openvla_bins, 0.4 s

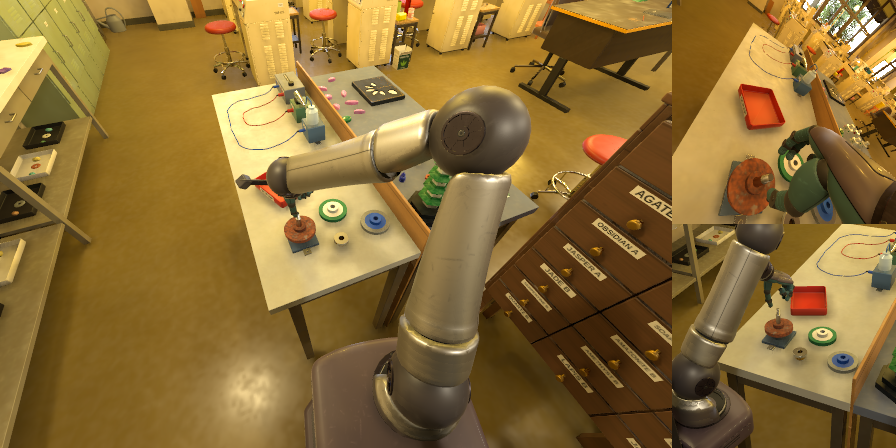R -115 -56 772, 0 62 79, 0 -79 62, 50, tips 15 15 124, 24 79 126, 6 79 125, -10 41 66, -22 39 59. Camera 733, 0 -62 -79

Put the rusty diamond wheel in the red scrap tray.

128 141 142 128 128 128 133 128 128 128 128 128 128 128 128 128 128 128 128 128 128 128
